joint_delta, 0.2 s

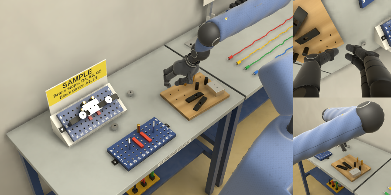R joints 121 39 -113 130 -67 -10 120, 696 -133 988, 44 9 -89, 44 84 30, 19, tips 0 -22 177, 15 20 178, -15 20 178. Torso joints 598. Base. Camera -259 766 2155, 57 -44 -70, -61 -79 1

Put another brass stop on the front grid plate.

R503541485452486567447500t500500500i500500500m500500500 B500500500
